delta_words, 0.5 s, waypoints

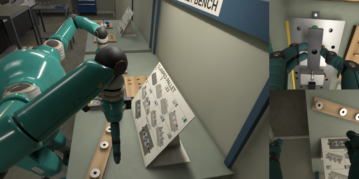R -45 403 350, 0 100 0, -17 0 99, 126, tips 0 -75 146, 12 74 147, -12 74 147. L -184 546 1034, 0 100 0, 98 0 18, 23, tips 0 21 145, 12 -19 147, -12 -20 146. Base. Camera 663, 2 56 83, 100 -3 0

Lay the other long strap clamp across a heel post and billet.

R left 1 tipaway 0i500500500m500500500 L down 8 near 3 tipaway 1 tipright 1 close 15t500486496i500511496m500509497 B499500500
